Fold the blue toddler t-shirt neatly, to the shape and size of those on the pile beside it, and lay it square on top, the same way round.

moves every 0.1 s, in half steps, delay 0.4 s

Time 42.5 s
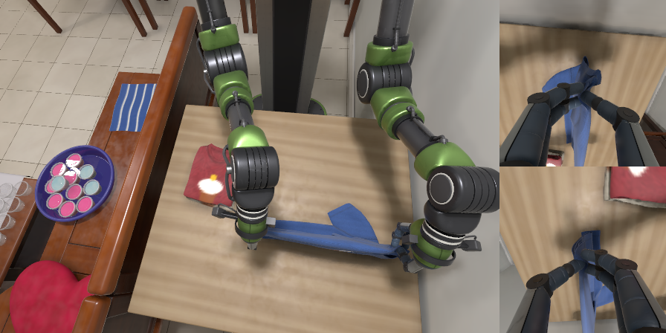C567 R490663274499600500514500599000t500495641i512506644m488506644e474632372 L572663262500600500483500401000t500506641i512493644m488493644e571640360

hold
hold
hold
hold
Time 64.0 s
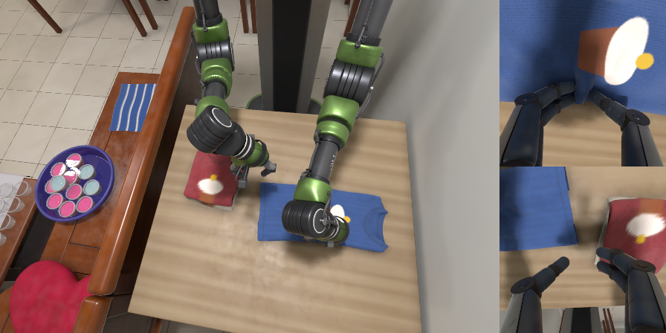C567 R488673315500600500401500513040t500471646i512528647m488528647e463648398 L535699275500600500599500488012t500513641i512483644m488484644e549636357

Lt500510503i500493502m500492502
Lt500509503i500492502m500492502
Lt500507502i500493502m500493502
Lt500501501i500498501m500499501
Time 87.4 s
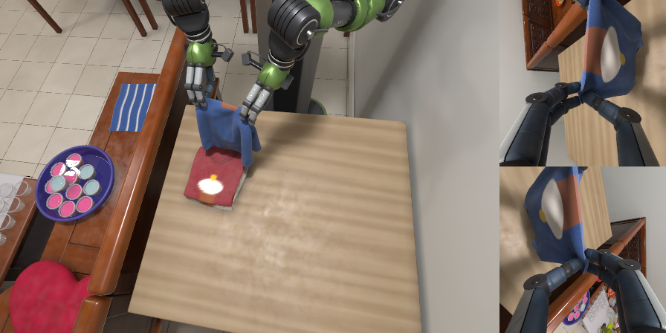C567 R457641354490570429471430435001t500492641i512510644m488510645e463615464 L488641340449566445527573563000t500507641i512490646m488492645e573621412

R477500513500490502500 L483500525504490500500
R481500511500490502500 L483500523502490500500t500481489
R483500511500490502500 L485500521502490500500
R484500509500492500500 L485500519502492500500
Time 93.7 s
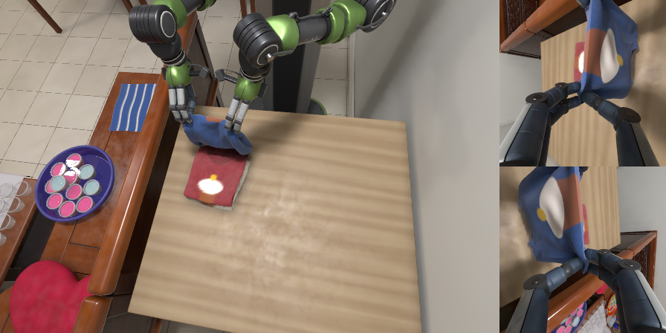C567 R445653348502574432481434428001t500492641i512510644m488510645e468618452 L477653339461577449520561576000t500507641i512490646m488492645e562621404

R495510474502500500500 L495510474502500500500
R493512476 L493512474
R493514476504500498500 L493514476504500498500
R493516476506500498500 L495516476506500498500
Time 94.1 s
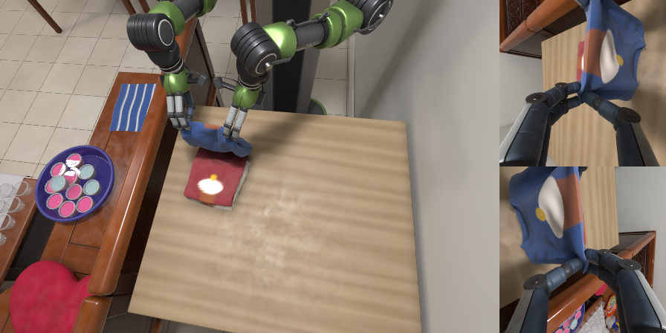C567 R443654342502573432481434428001t500492641i512510644m488510645e466619448 L476654334461577449520561576000t500507641i512490646m488492645e560620401

R495516476506500498500 L495516476506500498500
R495516474506500500500 L495518476506500500500
R495518476506500500500 L495518476506500500500
R495518476506500500500 L495518476506500498500
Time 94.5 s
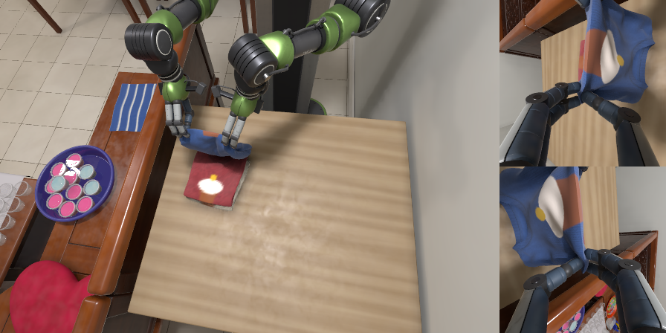C567 R442656339502574433480435427001t500492641i512510644m488510645e465620443 L475656330462578450520560577000t500507641i512490646m488492645e557620398

R495518478506500498500 L495518478506500498500
R495512484 L497512484
hold
R500500500502500500500
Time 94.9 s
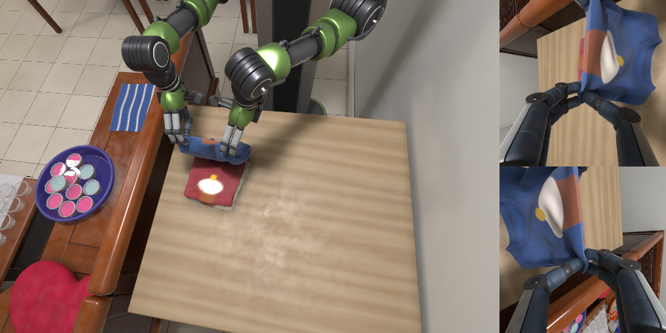C567 R441660334503577436480438424001t500492641i512510644m488510645e463621437 L474660325462580453521556580000t500507641i512490645m488492644e554619395

hold
hold
hold
hold
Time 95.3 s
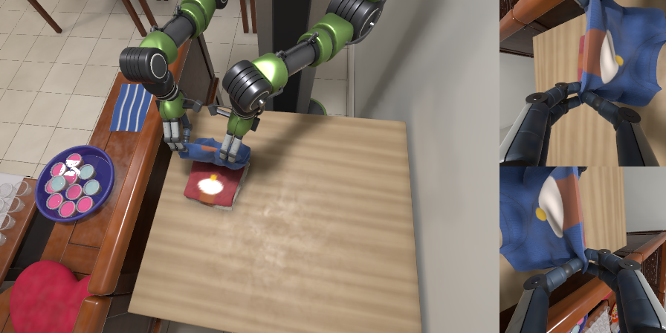C567 R440662332504578438479440423001t500492641i512510644m488510645e462621434 L473662323463581455522555581000t500507641i512490645m488492644e552618393

hold
hold
hold
hold
hold
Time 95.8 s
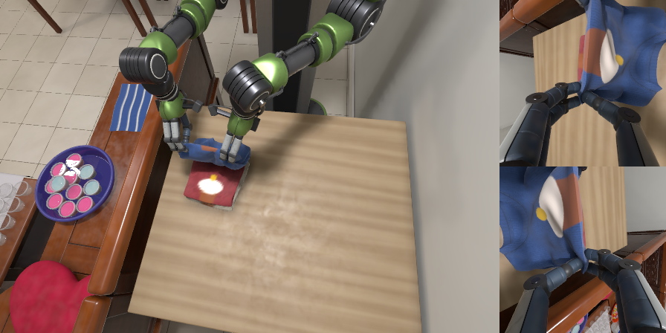C567 R440662332503579438479440423001t500492641i512510644m488510645e462621434 L473661323463581455521555581000t500507641i512490645m488492644e552618393

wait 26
R500504494502500500500 L498504494504500500500
R497512486504500500500 L497512486
R495516480506500498500 L495516480506500500500
R495520478508500498500 L495520478506500498500
R495518478508500498500 L495518478508500498500
R495520480508500498500 L495518480
R495518480508500498500 L497520482508500498500
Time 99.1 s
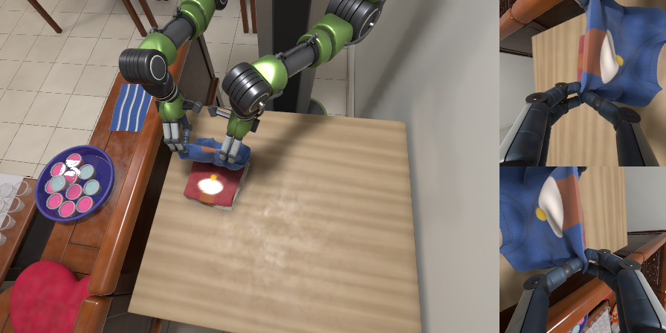C567 R440663331504579439479441422001t500492641i512510644m488510645e461621431 L473662322463582456522554582000t500507641i512490645m488492644e551618391

R497520480508500498500 L497520482
R497518480508500498500 L497520480508500498500
R497520482510498498500 L497520480
R495518482510498498500 L495518480508500500500
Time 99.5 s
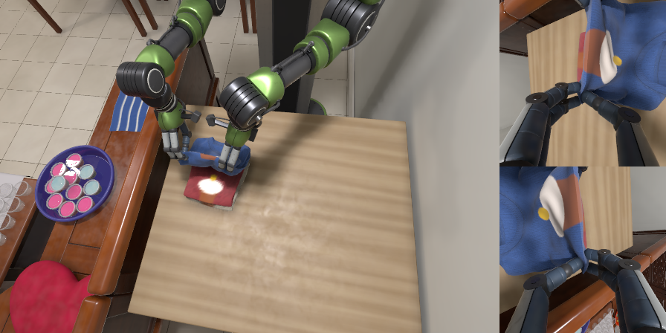C567 R439666327505582443478445419001t500492641i512510644m488510645e459621426 L472666318464584459522550584000t500507641i512490645m488492644e548616387

R495518482510500498500 L495518482508500500500
R495518482508500500500 L495516482508500500500
R497518482508500500500 L497518484508500498500
R497518482508500498500 L497518484506500498500
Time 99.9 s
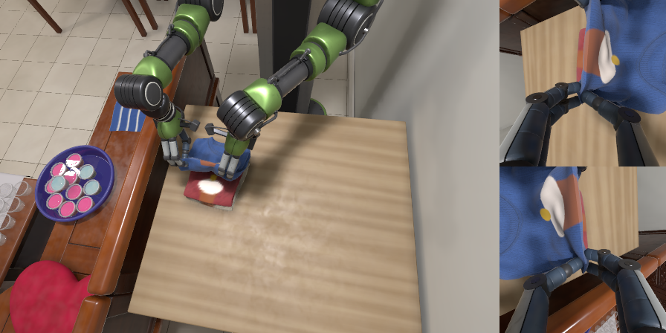C567 R438670323507585448478450416001t500492641i512510644m488510645e457620420 L471670314465586463523546586000t500507641i512490645m488492644e545614383

R497516484510500498500 L497518484506500498500
R497516484510500498500 L497518484506500498500
R497516484510500498500 L497516484508500498500
R497516484508500498500 L497516486508500498500
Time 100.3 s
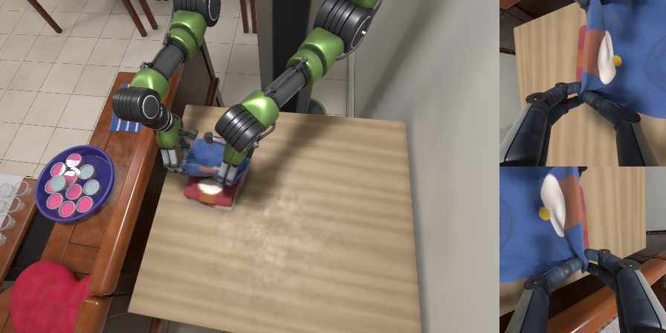C567 R437674320507587452477455414001t500492641i512510644m488510645e455619414 L470673311466588467523542588000t500507641i512490645m488492644e542612379

R497516486508500498500 L497516486508500498500
R497516486508500498500 L497516488
R497516488508500498500 L499514488506500500500
R497514488508500498500 L499514488506500500500
